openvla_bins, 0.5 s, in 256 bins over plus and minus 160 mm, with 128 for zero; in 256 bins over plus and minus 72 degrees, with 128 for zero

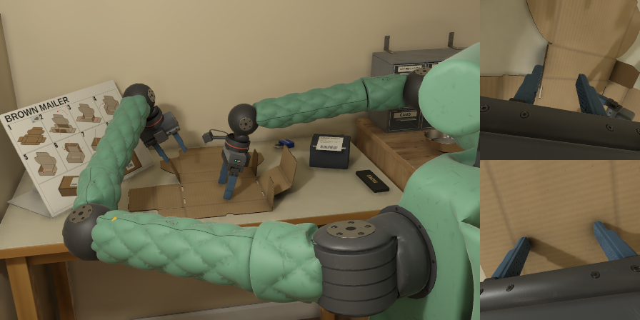R -43 78 1590, -26 91 33, -17 -38 91, 94. L -195 -22 1644, 40 70 60, 88 -47 -3, 50. Camera 698, -2 -92 -38

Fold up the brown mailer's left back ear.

128 129 129 128 128 128 219 172 148 145 128 128 128 92
